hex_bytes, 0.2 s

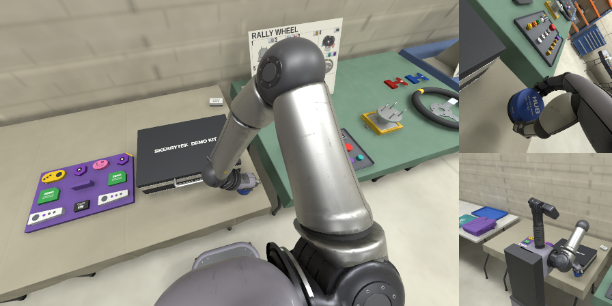R 52 591 238, 0 100 0, 97 0 25, 48, tips 12 9 104, 20 70 106, 5 69 105, -9 36 47. Base. Head -14 57. Camera 661, 0 84 54, 100 0 0

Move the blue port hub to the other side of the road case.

8007FF93E800800800965800800800800800800800800800800800800800800800800800
